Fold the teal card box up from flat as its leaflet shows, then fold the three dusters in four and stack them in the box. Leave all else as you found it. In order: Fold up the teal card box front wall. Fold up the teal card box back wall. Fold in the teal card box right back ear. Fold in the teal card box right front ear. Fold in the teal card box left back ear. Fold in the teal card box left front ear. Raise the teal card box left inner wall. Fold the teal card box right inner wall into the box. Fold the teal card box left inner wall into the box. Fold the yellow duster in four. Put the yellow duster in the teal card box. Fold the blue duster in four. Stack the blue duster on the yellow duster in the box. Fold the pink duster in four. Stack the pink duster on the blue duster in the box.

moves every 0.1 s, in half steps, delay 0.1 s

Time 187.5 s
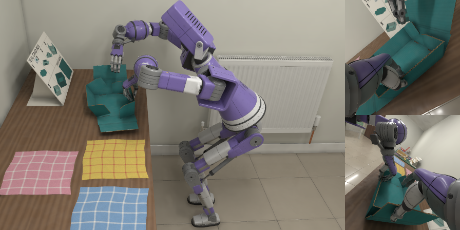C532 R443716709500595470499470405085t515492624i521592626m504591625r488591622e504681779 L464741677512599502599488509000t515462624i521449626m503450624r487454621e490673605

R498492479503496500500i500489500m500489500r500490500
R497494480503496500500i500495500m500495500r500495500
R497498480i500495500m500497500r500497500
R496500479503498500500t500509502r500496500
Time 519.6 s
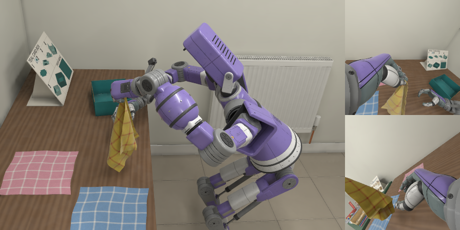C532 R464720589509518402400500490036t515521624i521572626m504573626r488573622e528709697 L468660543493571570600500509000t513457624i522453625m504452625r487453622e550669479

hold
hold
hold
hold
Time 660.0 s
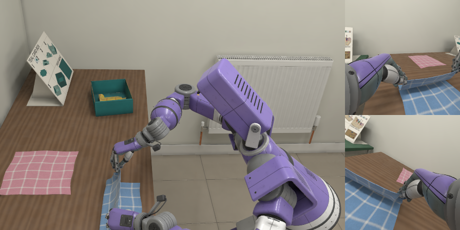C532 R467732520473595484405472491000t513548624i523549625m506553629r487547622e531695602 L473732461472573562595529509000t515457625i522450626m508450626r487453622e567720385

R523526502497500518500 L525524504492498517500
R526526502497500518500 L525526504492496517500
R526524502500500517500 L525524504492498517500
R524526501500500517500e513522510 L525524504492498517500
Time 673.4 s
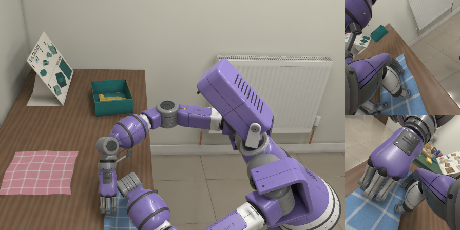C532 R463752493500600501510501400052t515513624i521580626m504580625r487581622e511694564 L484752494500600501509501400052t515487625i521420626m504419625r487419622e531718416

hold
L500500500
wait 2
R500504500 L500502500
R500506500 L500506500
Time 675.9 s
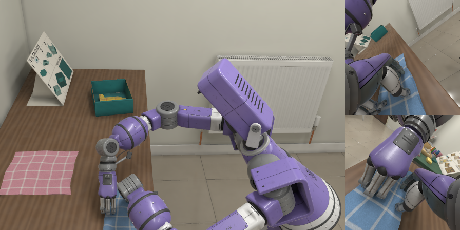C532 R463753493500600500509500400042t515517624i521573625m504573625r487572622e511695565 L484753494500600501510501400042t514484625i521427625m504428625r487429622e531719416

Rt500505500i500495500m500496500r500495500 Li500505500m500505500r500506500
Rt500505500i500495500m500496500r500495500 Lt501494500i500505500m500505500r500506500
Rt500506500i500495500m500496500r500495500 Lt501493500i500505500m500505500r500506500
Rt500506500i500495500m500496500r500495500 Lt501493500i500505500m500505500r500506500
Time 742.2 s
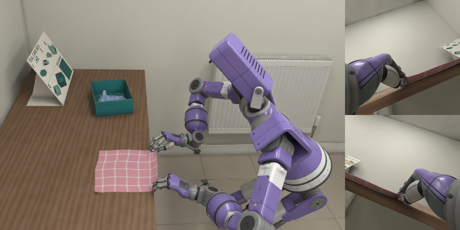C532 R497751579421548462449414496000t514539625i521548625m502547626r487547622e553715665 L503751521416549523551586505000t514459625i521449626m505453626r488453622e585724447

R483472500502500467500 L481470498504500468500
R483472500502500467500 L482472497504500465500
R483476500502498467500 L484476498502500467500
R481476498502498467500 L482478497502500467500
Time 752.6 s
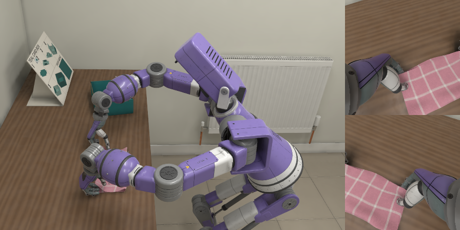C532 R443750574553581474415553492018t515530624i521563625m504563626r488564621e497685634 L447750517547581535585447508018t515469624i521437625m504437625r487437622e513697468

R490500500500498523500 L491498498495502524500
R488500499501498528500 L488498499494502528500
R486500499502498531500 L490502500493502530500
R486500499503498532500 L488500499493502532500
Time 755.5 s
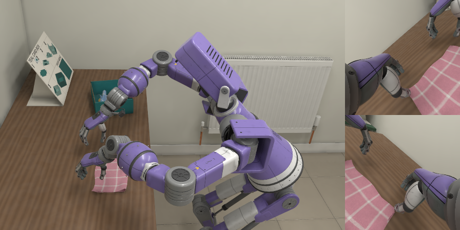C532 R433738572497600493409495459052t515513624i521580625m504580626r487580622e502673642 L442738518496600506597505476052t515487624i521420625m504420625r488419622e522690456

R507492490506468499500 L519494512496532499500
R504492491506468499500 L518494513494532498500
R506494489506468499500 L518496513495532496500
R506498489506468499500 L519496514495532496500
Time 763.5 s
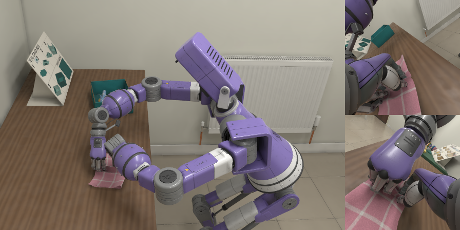C532 R445752545500600500509500400002t516533624i521548625m505551625r487547622e492695619 L465752548499600501510501400000t515464624i521449626m505448626r487451623e513702468

hold
hold
Rt504535484m503489495
hold
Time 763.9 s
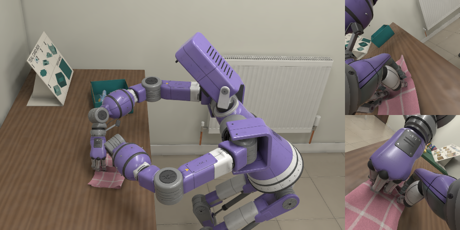C532 R445752545500600500509500400002t515533625i521548625m501551625r487547622e492695619 L465752548499600501510501400000t515464624i521449626m505448626r487452623e513702468

hold
L502512497500500497500
L502512497501500498500
R499510502
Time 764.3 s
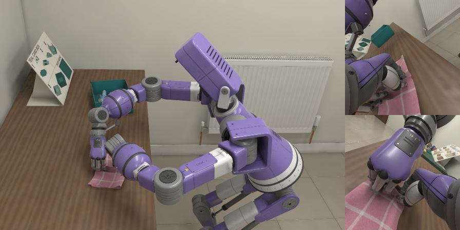C532 R445752545500600500509500400002t516533625i522548625m504551625r487547622e492695619 L465752548499600501509501400000t515464624i521449626m505448625r487452623e514702468

L502510497
hold
hold
L501512498
hold
R499508502
hold
R499510502
hold
L502510497
hold
hold
L503512500
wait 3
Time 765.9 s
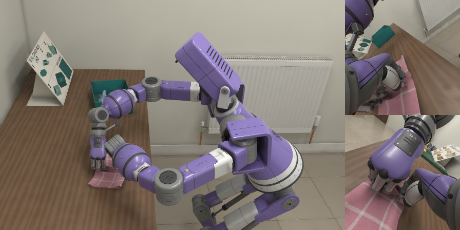C532 R445752545500600500509500400002t516533625i522548625m504550625r487547622e492695619 L465752548499600502509502400000t515463624i521449626m505448625r487452623e514702468

R499504502 L502506497
R499500502 L502500497
R498490503 L502494497497500498500
R498482503 L503486500
R499478502 L503480500
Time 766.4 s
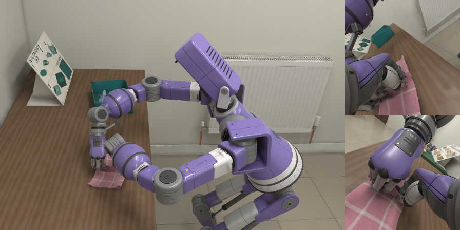C532 R445751545500600500509500400001t516533625i522549625m504550625r487547622e492695619 L465751547500600501509501400000t515463624i521449626m505448625r487451623e514702468

R499476502502498501500 L503478500
R499474502 L502476497498498499500
R499476502 L504478498
R498482503 L503482500498500499500
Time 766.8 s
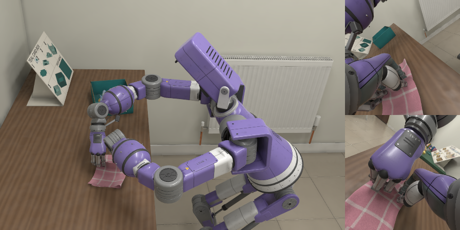C532 R445746545500600501510501400001t516533625i522549625m504550626r487547622e492692619 L465746547500600500510500400000t515463624i521448626m505448625r487451623e513699468

R496486502 L503488500
R496490502500500500500 L501494498500500497500
L501498498
hold
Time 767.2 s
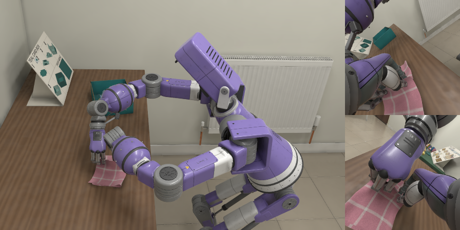C532 R445744546500600501510501400001t516533625i522549625m504550626r487547622e492691619 L465744547501600500509500400000t515463624i521449626m505448625r487451623e513698468

R499500502500500500500
R499498502 L503500500
R497492500 L503492500
R497482500 L503482500
R497470500 L503472500
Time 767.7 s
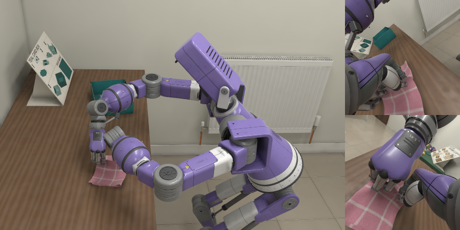C532 R445743545500600501509501400001t516533625i522549625m504550626r487547622e492691619 L465743547501600500509499400000t515463624i521448626m505448625r487451623e513697468

R499462502 L503464500
R499458502e501472498 L501460498e498474499
R499458502 L501460498
R499458502 L503460500
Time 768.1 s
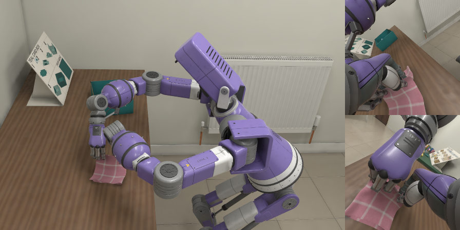C532 R445735546500600501509501400001t516533625i522549625m504550626r487547622e492686619 L465735547501600499509499400000t515463624i521448626m505448625r487451623e513693468

R497458500 L502460501
R497456500 L500458500
R499458502 L501460498
R499458502 L503458500
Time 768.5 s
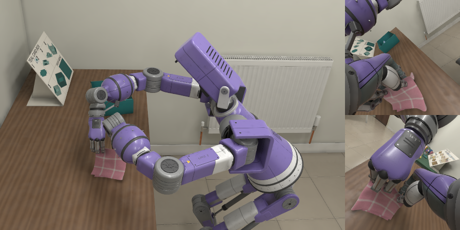C532 R445727545500600501510500400001t516533625i522549625m504550626r487547622e493682619 L465727547501600499509499400000t515463624i521448626m505448625r487451623e512689469

R499458502 L502456501
R498458499 L502458501
R500458500e503474492 L500460500e499474504
R500466500 L501468498
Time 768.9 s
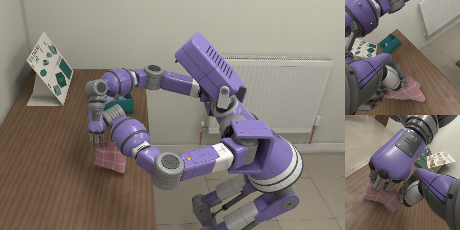C532 R445718545500600500509500400001t516533625i522549625m504550626r487547622e493678618 L465718547501600499509499400000t515463624i521448626m505448625r487451623e512685470

R499474502 L501476498
L502486501
hold
hold
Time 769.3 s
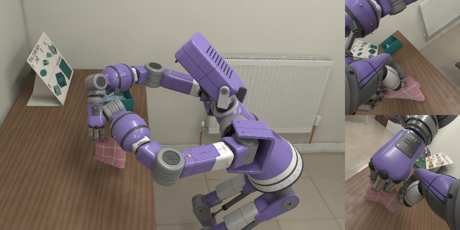C532 R445714545500600501510501400001t516533625i522549625m504550626r487547622e493676617 L465714547501600500509499400000t515463624i521448626m505448625r487451623e512683470

L501500498
hold
hold
hold
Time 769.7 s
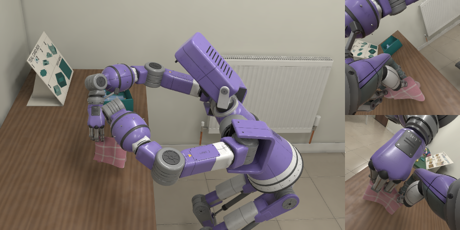C532 R445714545500600501510501400001t516533625i522549625m504550626r487547622e493676617 L465714547501600500509499400000t515463624i521448626m505448625r487451623e512683470

hold
hold
hold
hold
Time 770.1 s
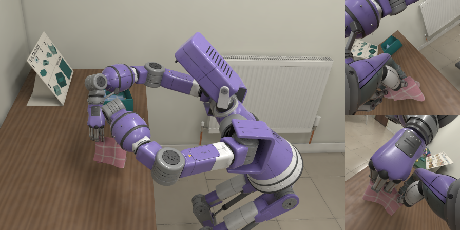C532 R445714545500600501510501400001t516533625i522549625m504550626r487547622e493676617 L465714547501600500509499400000t515463624i521448626m505448625r487451623e512683470

hold
hold
hold
hold
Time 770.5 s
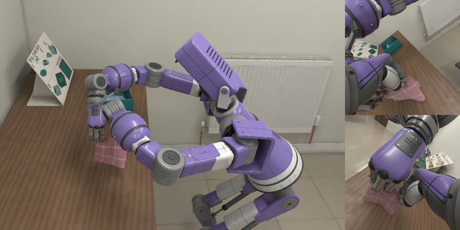C532 R445714545500600501510501400001t516533625i522549625m504550626r487547622e493676617 L465714547501600500509499400000t515463624i521448626m505448625r487451623e512683470

hold
hold
hold
hold
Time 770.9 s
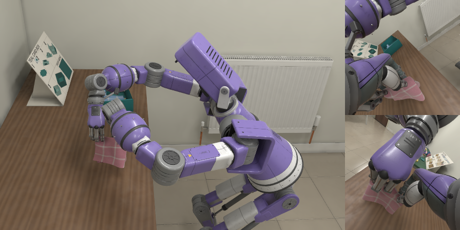C532 R445714545500600501510501400001t516533625i522549625m504550626r487547622e493676617 L465714547501600500509499400000t515463624i521448626m505448625r487451623e512683470

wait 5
R498486506502498501500 L501486506500498500500
R498470513 L499472514502496501500
R496452522504496501500 L498454526504496501500
R494444531504494501500 L496446532506494502500
R495450534504494501500 L495452536506494502500
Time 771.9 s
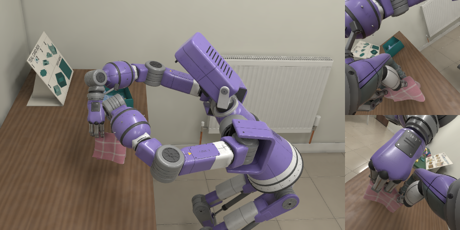C532 R445707549500600503512503401001t516533625i522549625m504550626r487547622e494672616 L464707551501600502511501401000t515463624i521448626m505448625r487451623e510680474

R494464538506494502500 L496464542506494502500e492476524
R493476542506494502500 L494478545504494501500
R494486545504496501500 L494486548504494501500
R493492550503496500500 L494492551504496501500
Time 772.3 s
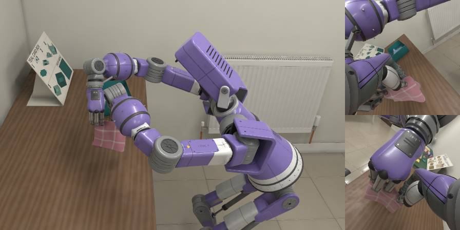C532 R444700557499600506516506401001t516533625i522548625m504550626r487547622e495669618 L463700560499600505516505401000t515463624i521448626m505448625r487451623e508676480

R493492550503496500500 L493492552504496501500
R493492550504496501500e505492514 L492492554504494501500
R492492554504496501500e505492514 L492494557
R491494556504494501500e506496512 L493494560503496500500e491488546
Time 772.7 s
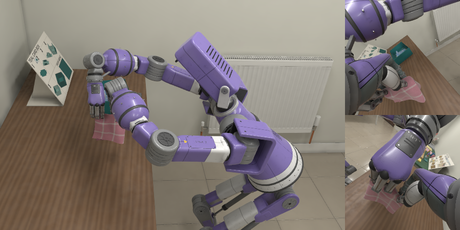C532 R442699566498600508518508402001t516533625i522548625m504550626r487547622e496669620 L462699569499600508518508402000t515463624i522448626m505448625r487452623e506675486

R490496557e505496514 L492494564504496501500e492486547
R490494563504496501500 L491496566503494502500
R490496563504494501500 L492498567503494502500
R491498566 L491496571504494501500
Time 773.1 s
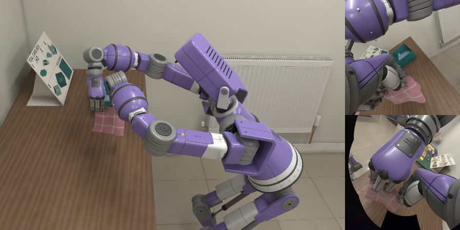C532 R440698580498599510521511403001t516533625i522548625m504550625r487547622e497668624 L459698584498600510522510403000t515463624i522448626m505448625r487452623e504673499

R488500569503496500500 L490496573
R487498573504496501500 L489498577504496501500e499486572
R488498569504494501500 L491500576503496502500e507478568
R491498558 L492500561503496502500e507484558
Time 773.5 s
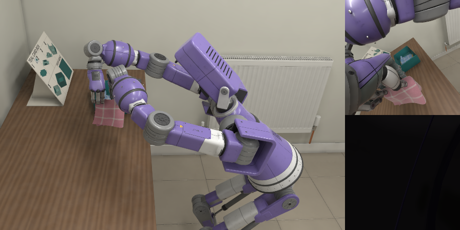C532 R438697593497599512524512404001t517533625i522548625m504550625r487547622e497668625 L457698597498599512524512404000t515463624i522448626m505448625r487452623e503672510

R493500542 L495498546502496501500
R495502524502498501500 L496500525
hold
R500500500
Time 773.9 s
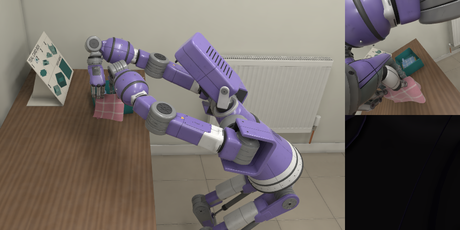C532 R437697602496599513526513404001t517533625i522548625m504550625r487547622e497668624 L456698607497599513526513404000t515463624i522448626m505448625r487452623e504670520

hold
hold
L502500501
B500499500
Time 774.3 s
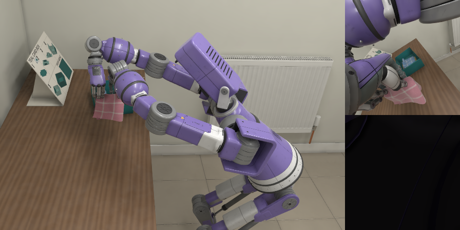C532 R437697602496599513526513404001t517533625i522548625m504550625r487547622e497668624 L456698607496599513526513404000t515463624i522448626m505448625r487452623e504670520

B500496500
B500493500
B501490500
B501488500
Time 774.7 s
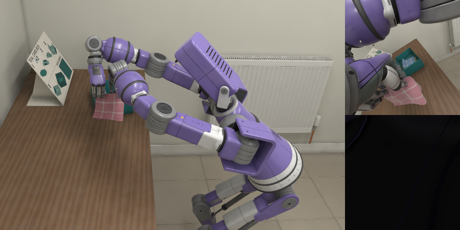C532 R437697604496599513526514404001t517533625i522548625m504550625r487547622e497668627 L456697609496599513526513404000t515463624i522448626m505448625r487452623e504670522

B501485500
B501482500
B502479500
B502477500
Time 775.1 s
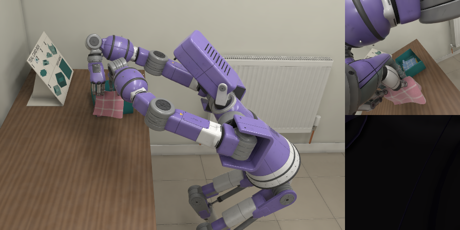C532 R436697609496599513526514404001t517533625i522548625m504550625r487547622e496668632 L455697614496599513526513404000t515463624i522448626m505448625r487452623e503670527

B502474500
B502473500
B503470499
B503469499
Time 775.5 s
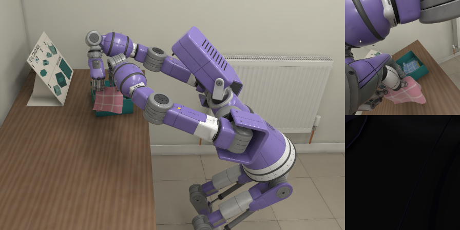C532 R434697622496599513526514404001t517533625i522548625m504550625r487547622e493668645 L453697627496599513526513404000t515463624i522448626m505448625r487452623e500670541

B503467500
B503464500
B503463500
B503462500
